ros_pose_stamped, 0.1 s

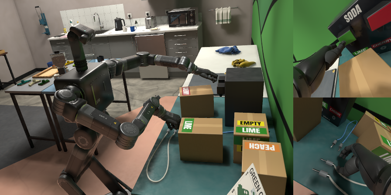R 423 152 57, 1 20 -98, 99 11 4, 33, tips 15 23 124, 24 70 125, 6 71 125, -10 40 66, -21 39 59. L 581 502 184, 25 7 -96, -93 -25 -26, 0, tips 64 -96 80, 23 -80 105, 5 -84 111, -13 -79 106, -32 -69 91. Base. Camera 764 -1074 857, -34 84 -42, 94 31 -13
right_pose: {position: {x: 0.4227, y: 0.1519, z: 0.0566}, orientation: {x: -0.661, y: -0.744, z: -0.079, w: 0.061}}
right_gripper: {position: 0.0328}
right_thumb: {thumb_x: 0.0150, thumb_y: 0.0228, thumb_z: 0.1240}
right_index: {index_x: 0.0238, index_y: 0.0704, index_z: 0.1251}
right_middle: {middle_x: 0.0065, middle_y: 0.0708, middle_z: 0.1253}
right_ring: {ring_x: -0.0101, ring_y: 0.0399, ring_z: 0.0657}
right_little: {little_x: -0.0215, little_y: 0.0387, little_z: 0.0592}
left_pose: {position: {x: 0.5808, y: 0.5025, z: 0.1844}, orientation: {x: -0.786, y: 0.603, z: -0.081, w: 0.106}}
left_gripper: {position: 0.0000}
left_thumb: {thumb_x: 0.0643, thumb_y: -0.0956, thumb_z: 0.0797}
left_index: {index_x: 0.0230, index_y: -0.0805, index_z: 0.1051}
left_middle: {middle_x: 0.0045, middle_y: -0.0845, middle_z: 0.1112}
left_ring: {ring_x: -0.0130, ring_y: -0.0788, ring_z: 0.1059}
left_little: {little_x: -0.0316, little_y: -0.0685, little_z: 0.0914}
base: {forward: 0.0000, left: 0.0000, turn_left: 0.000}

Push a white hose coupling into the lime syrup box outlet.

right_pose: {position: {x: 0.4228, y: 0.1519, z: 0.0566}, orientation: {x: -0.661, y: -0.744, z: -0.079, w: 0.061}}
right_thumb: {thumb_x: 0.0151, thumb_y: 0.0230, thumb_z: 0.1243}
right_index: {index_x: 0.0238, index_y: 0.0699, index_z: 0.1256}
right_middle: {middle_x: 0.0065, middle_y: 0.0710, middle_z: 0.1254}
right_ring: {ring_x: -0.0103, ring_y: 0.0399, ring_z: 0.0666}
right_little: {little_x: -0.0209, little_y: 0.0387, little_z: 0.0598}
left_pose: {position: {x: 0.5841, y: 0.5057, z: 0.1671}, orientation: {x: -0.786, y: 0.603, z: -0.080, w: 0.105}}
left_thumb: {thumb_x: 0.0652, thumb_y: -0.0960, thumb_z: 0.0789}
left_index: {index_x: 0.0231, index_y: -0.0809, index_z: 0.1057}
left_middle: {middle_x: 0.0045, middle_y: -0.0843, middle_z: 0.1112}
left_ring: {ring_x: -0.0129, ring_y: -0.0787, ring_z: 0.1059}
left_little: {little_x: -0.0317, little_y: -0.0684, little_z: 0.0913}
